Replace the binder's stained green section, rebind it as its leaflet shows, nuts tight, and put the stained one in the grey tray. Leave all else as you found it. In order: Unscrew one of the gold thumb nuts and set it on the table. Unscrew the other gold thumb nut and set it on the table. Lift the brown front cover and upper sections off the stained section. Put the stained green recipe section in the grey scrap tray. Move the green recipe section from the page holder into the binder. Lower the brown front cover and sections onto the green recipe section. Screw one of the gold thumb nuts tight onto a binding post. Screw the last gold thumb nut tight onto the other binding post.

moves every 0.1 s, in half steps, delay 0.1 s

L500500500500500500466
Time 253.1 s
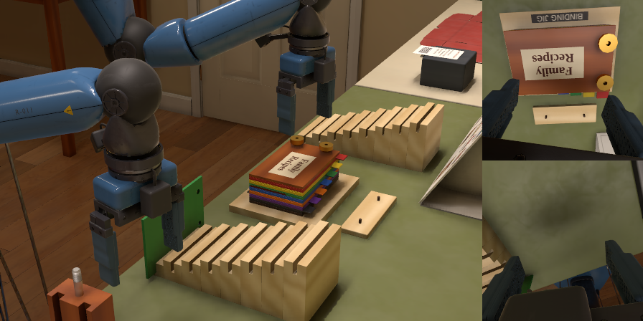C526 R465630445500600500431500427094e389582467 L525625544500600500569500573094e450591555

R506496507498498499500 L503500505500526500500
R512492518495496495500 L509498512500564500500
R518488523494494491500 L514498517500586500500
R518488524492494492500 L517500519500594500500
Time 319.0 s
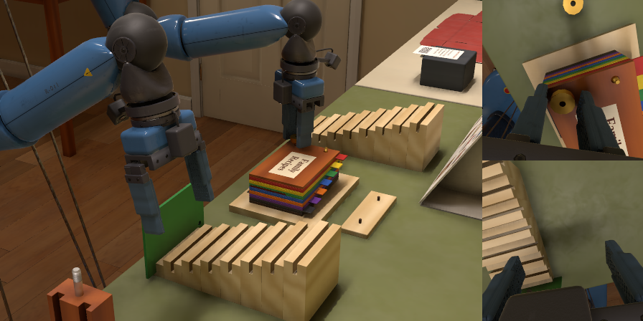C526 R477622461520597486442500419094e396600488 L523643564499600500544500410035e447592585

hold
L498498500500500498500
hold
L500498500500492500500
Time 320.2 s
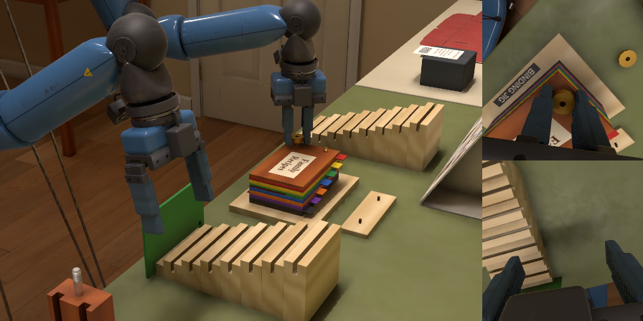C526 R477622461520597486442500419094e396600488 L523642564500600500597500523024e446593585

L498498500500384500500
L498498500500384500500
L500498500500382500500
L500498500500382500500
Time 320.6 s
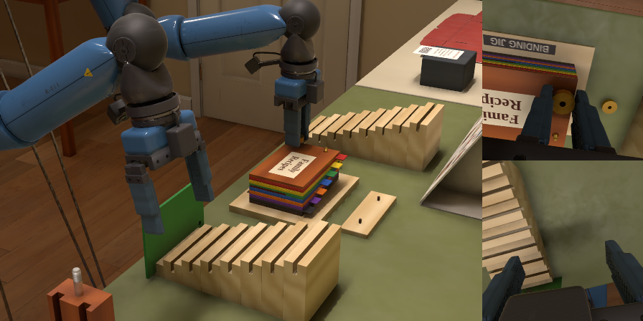C526 R477622461520597486442500419094e396600488 L523642564500600500532500595024e446593585

L500498500500384500500
L500498500500384500500
L498498500500382500500
L498498500500382500500
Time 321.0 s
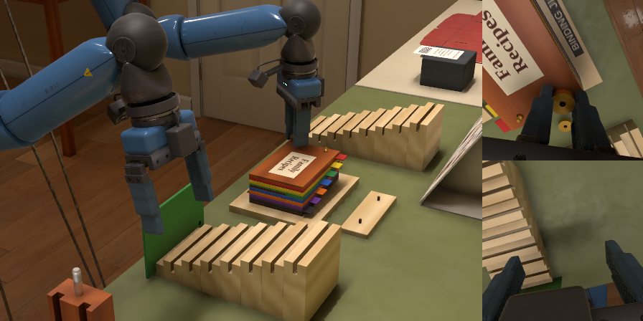C526 R477622461520597486442500419094e396600488 L523642564500600500456500590024e447593585

L500498500500384500500
L500498500500384500500
L500498500500384500500
L500498500500382500500
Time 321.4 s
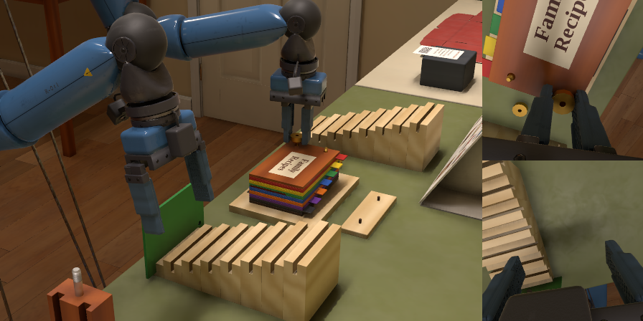C526 R477622461520597486442500419094e396600488 L523642564500600500402500522024e447592585

L498498500500382500500
L498498500500384500500
L500498500500384500500
L500498500500390500500
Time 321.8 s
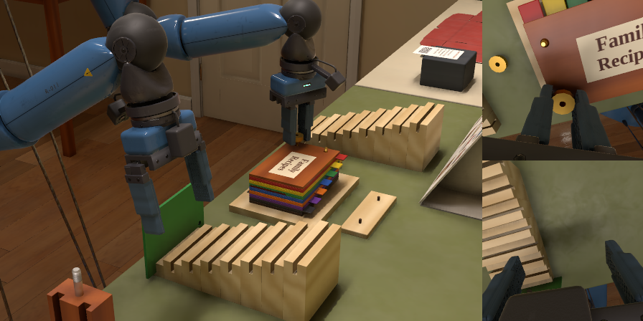C526 R477622461520597486442500419094e396600488 L523642564500600500429500429024e447592585

L500496500500432500500
hold
L500496500500496500500
hold
